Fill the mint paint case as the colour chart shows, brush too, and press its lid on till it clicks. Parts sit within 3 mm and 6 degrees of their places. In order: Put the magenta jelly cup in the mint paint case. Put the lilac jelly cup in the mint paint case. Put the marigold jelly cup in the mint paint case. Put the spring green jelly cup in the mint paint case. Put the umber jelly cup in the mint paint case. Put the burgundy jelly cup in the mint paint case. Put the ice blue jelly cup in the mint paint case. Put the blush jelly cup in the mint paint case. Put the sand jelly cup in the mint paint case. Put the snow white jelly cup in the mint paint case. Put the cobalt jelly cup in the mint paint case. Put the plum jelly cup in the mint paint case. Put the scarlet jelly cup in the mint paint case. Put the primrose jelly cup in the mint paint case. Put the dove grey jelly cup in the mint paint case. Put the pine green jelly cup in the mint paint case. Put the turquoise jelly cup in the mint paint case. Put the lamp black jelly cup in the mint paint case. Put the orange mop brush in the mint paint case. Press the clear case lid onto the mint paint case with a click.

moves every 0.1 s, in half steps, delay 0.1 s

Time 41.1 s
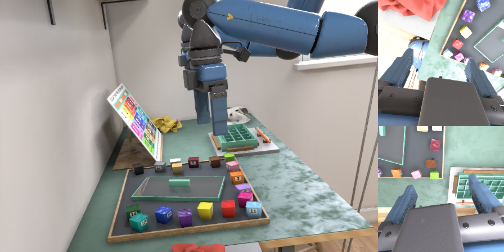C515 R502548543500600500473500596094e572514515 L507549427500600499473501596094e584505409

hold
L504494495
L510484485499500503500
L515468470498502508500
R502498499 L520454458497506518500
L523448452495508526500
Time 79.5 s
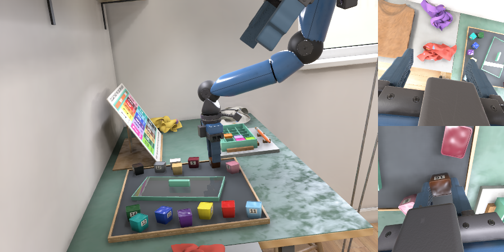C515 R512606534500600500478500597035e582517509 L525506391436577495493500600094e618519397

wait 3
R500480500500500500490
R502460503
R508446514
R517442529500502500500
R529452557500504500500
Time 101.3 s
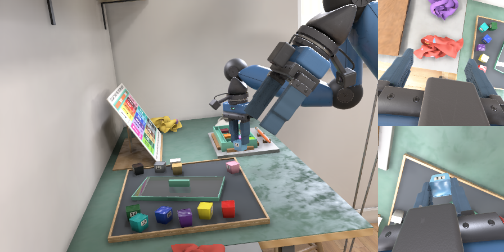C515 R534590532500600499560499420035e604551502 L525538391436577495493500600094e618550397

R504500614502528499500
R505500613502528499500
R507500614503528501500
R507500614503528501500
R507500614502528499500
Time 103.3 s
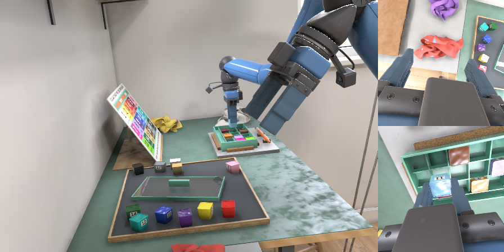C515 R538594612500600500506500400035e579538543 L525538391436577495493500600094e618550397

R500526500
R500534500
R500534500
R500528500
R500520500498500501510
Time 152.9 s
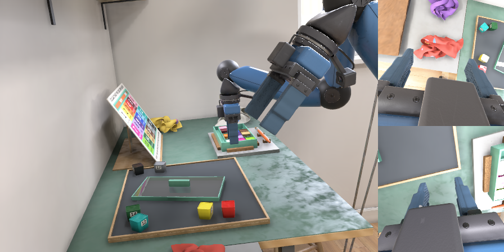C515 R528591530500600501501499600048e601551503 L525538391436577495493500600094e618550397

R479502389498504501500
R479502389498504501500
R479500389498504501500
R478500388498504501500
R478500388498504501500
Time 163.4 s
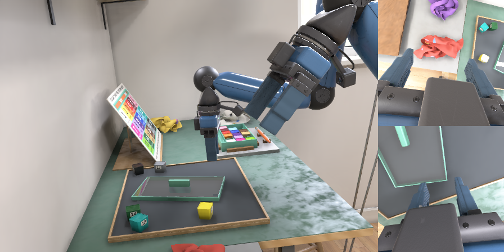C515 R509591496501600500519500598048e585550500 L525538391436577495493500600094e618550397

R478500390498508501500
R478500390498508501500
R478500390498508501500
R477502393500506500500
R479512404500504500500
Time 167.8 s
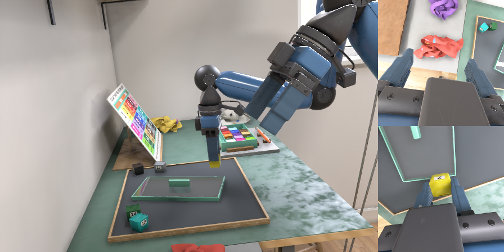C515 R512590501500600500516500599035e590550502 L525538391436577495493500600094e618550397

R527500605500490500500
R527500605502492499500
R525502606502492499500
R525502606502490499500
R525502606502490499500
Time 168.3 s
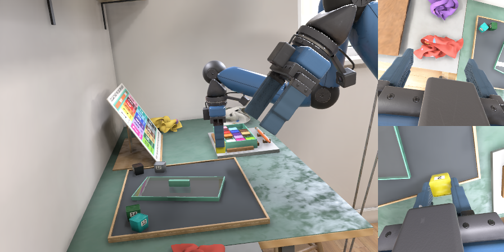C515 R518590530500600499507501600035e592551506 L525538391436577495493500600094e618550397

R525500606503492501500
R525500606503492501500
R527500605502490499500
R525500606502490499500
R524500604502492499500
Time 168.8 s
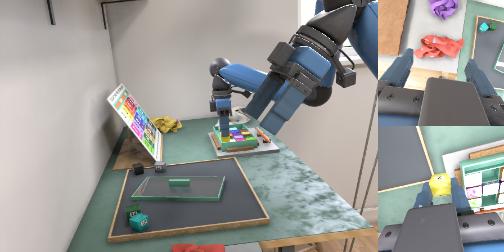C515 R525590559500600499498501600035e587549514 L525538391436577495493500600094e618550397

R521504596
R519508584502496499500
R514514556
R507518528
R503512510
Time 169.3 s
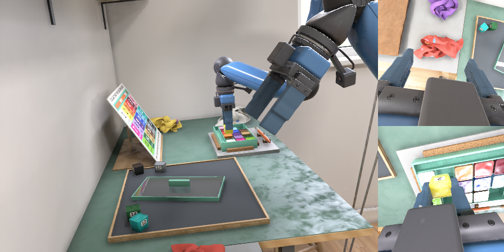C515 R530593580500600499494501600035e584547523 L525538391436577495493500600094e618550397

hold
R500500500
hold
R500502500
R500510500
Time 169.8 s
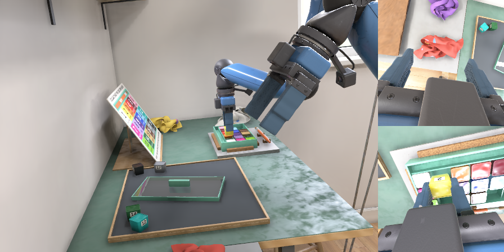C515 R530594581500600500494500600035e584547523 L525538391436577495493500600094e618550397

R502520499
R500526500
R500528500502500499500
R500522500
R502516499
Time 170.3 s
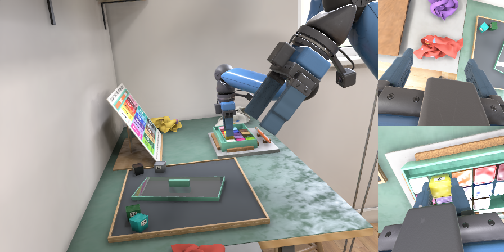C515 R530600581501600500494500600035e584547522 L525538391436577495493500600094e618550397

hold
R500502500
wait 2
R500498500500500500510
R500498500500500500507
hold
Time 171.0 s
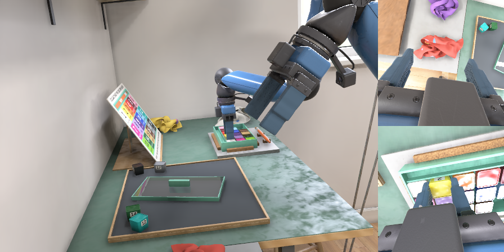C515 R530602581501600500494500600035e584547522 L525538391436577495493500600094e618550397

hold
hold
hold
hold
hold
R500484500
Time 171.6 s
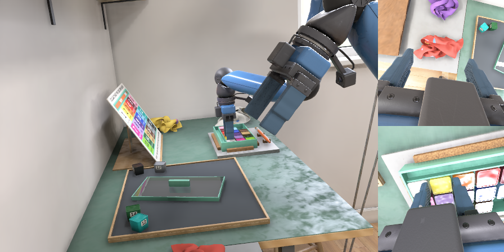C515 R530602581501600500494500600042e584547522 L525538391436577495493500600094e618550397

R496466498
R477458484500492500500
R459460469500482500506
R447470461500474500500
R441484458498468501500
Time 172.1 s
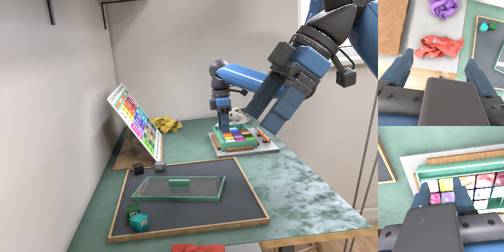C515 R522592575501600501482499598048e581546522 L525538391436577495493500600094e618550397

R439494459498464501500
R441500458500464500500
R441500458500464500500
R441498458498464501500
R441498458498464501500
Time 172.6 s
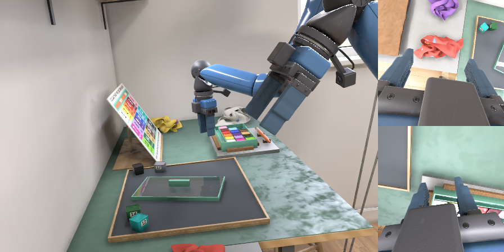C515 R506591563501600500449500586048e572544521 L525538391436577495493500600094e618550397

R441500458500464500500
R442500460501464502500
R444500459498466501500
R441498458498466501500
R441498458500464500500
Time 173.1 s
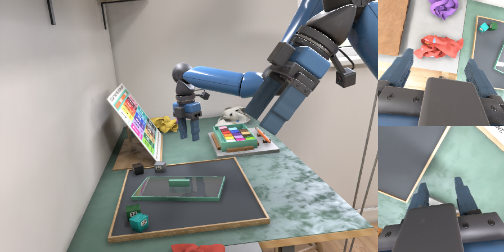C515 R489591552500600500423500564048e562539520 L525538391436577495493500600094e618550397

R441500458500464500500
R441500458499464503500
R441500458499464503500
R442502460500466500500
R445512461500472500500
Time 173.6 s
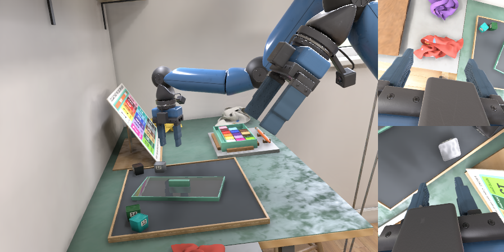C515 R473592540500600500406500534048e549532518 L525538391436577495493500600094e618550397

R448522463500478500500
R465528476500486500500
R485526490
R498514497499498503500
R500502500499500503500
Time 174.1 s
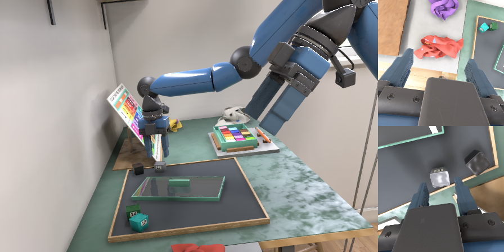C515 R465598534501600500403501522048e541525516 L524538391436577495493500600094e618550397

hold
hold
R502508499
R504520500
R503526501
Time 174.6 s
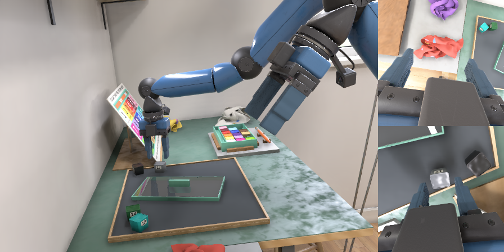C515 R465601534500600500403500523048e541525516 L525538391436577495493500600094e618550397

R501526502
R500522500
R502516499
hold
hold
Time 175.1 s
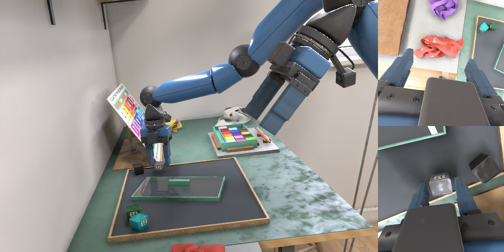C515 R465606534500600500403500523048e540524517 L525538391436577495493500600094e618550397

R500500500500500500483
hold
hold
hold
hold
hold
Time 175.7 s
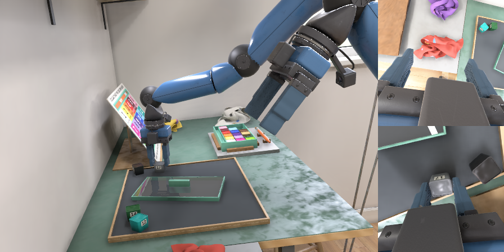C515 R465606534500600500403500523036e540524517 L525538391436577495493500600094e618550397

hold
hold
R500482500500500500490
R501464502
R512448509500502500500
R524440521500506500500
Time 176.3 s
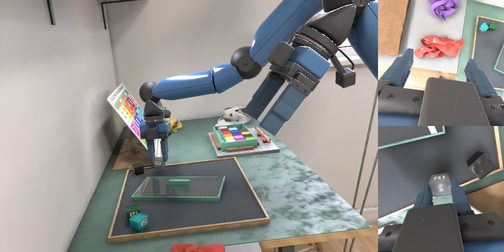C515 R466599535500600500403500524035e543527517 L524538391436577495493500600094e618550397

R545448541500516500500
R562464559499524498500
R571482565499530498500
R573494569500534500500
R573500569502536499500
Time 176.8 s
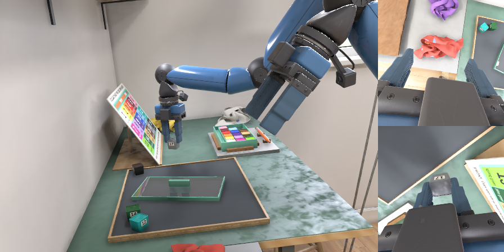C515 R482590550499600500411499545035e557536521 L525538391436577495493500600094e618550397

R573500569501536497500
R572500567499536498500
R572500567500536500500
R572500567500536500500
R572500567500536500500
